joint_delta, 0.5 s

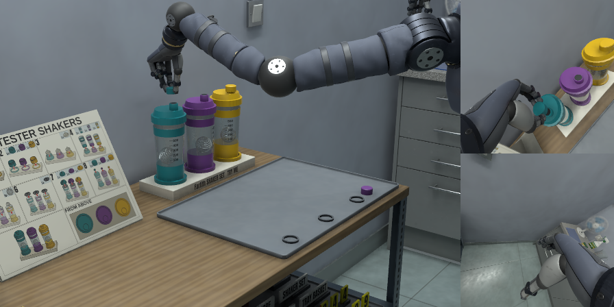R joints 100 19 -71 88 -116 98 -116, 588 -30 449, 0 0 -100, 100 0 0, 96, tips 15 -12 123, 21 106 124, 4 106 125, -13 107 122, -28 104 102. L joints 32 71 11 57 60 -82 -14, 453 742 296, -4 -6 -100, -93 -37 6, 23, tips 15 -28 124, 24 -66 125, 6 -65 125, -10 -43 56, -22 -42 51. Torso joints 780. Base. Camera -1439 1007 738, 93 -21 -31, -22 -98 0

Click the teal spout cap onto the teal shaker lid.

L700468365337459465439484t504468487i497519493m499514494r500500500l501500500 B500500500
